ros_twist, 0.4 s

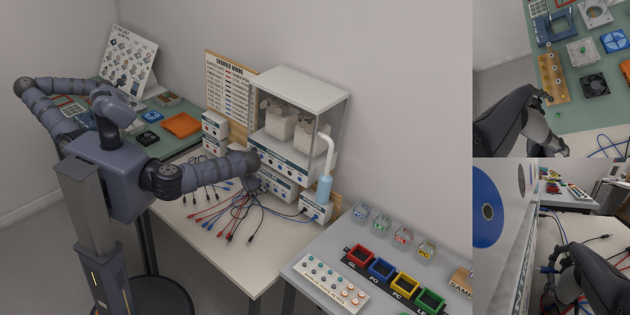R 565 -352 828, 40 -29 -87, -59 -81 0, 0, tips 17 36 106, 24 57 108, 7 45 63, -10 43 56, -23 42 51. L 414 340 1057, 17 -49 -85, 0 -87 50, 72, tips 15 12 123, 16 -106 124, 6 -44 74, -10 -40 66, -21 -39 60. Base. Camera -743 -964 2133, 69 40 -61, 51 -86 1

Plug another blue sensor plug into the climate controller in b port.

right_twist: {linear: {x: 0.010, y: -0.001, z: 0.001}, angular: {x: 0.01, y: -0.02, z: 0.06}}
right_gripper: {position: 0.000}
right_thumb: {thumb_x: 0.003, thumb_y: 0.002, thumb_z: 0.000}
right_index: {index_x: 0.000, index_y: 0.000, index_z: 0.000}
right_middle: {middle_x: 0.000, middle_y: 0.000, middle_z: 0.000}
right_ring: {ring_x: 0.000, ring_y: 0.000, ring_z: 0.000}
right_little: {little_x: 0.000, little_y: 0.000, little_z: 0.000}
left_twist: {linear: {x: 0.000, y: 0.000, z: 0.000}, angular: {x: 0.00, y: 0.00, z: 0.00}}
left_gripper: {position: 0.072}
left_thumb: {thumb_x: 0.000, thumb_y: 0.000, thumb_z: 0.000}
left_index: {index_x: 0.000, index_y: 0.000, index_z: 0.000}
left_middle: {middle_x: 0.000, middle_y: 0.000, middle_z: 0.000}
left_ring: {ring_x: 0.000, ring_y: 0.000, ring_z: 0.000}
left_little: {little_x: 0.000, little_y: 0.000, little_z: 0.000}
cmd_vel: {linear: {x: 0.000, y: 0.000}, angular: {z: 0.000}}
